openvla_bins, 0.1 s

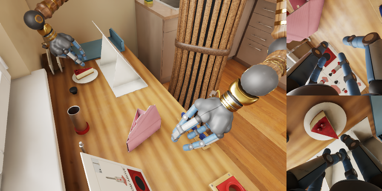R -372 -201 999, 42 49 76, 74 -67 2, 0, tips 0 27 161, 32 5 189, -1 35 190, -32 4 190. L 143 141 600, -55 64 53, 73 6 68, 70, tips 0 42 179, 27 -9 189, 0 -47 179, -32 -2 189. Base. Camera 646, -4 -72 -69

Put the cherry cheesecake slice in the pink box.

129 132 132 128 128 128 0 128 128 128 128 128 128 128 128 128 128 128 128 128 128 128 128 128 128 91 128 128 128 128 128 128 128 128 128 128 128 128 128 128 128
